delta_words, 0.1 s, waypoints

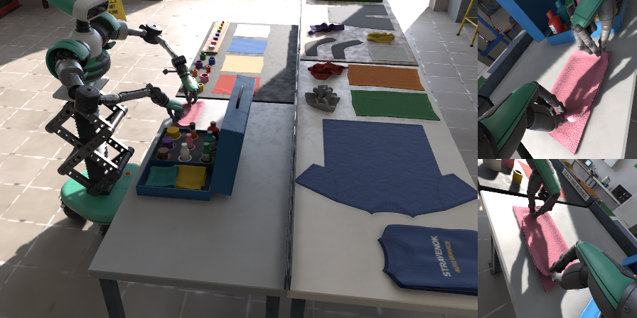R -316 1167 1973, -1 100 7, 87 -3 49, 0, tips 14 40 125, 22 51 126, 8 52 126, -10 43 56, -22 42 51. L -260 1170 2149, -3 100 -6, -68 2 73, 0, tips 15 -39 125, 25 -51 126, 1 -50 125, -10 -43 56, -22 -42 51. Base. Camera 2002, 0 58 81, 100 0 0

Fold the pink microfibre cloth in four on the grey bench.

R right 2 down 6t504526488i498487494m498489493r500500500l500500500 L right 2 down 3 away 1t503475489i496511495m504510494r500500500l501501501 B499499500
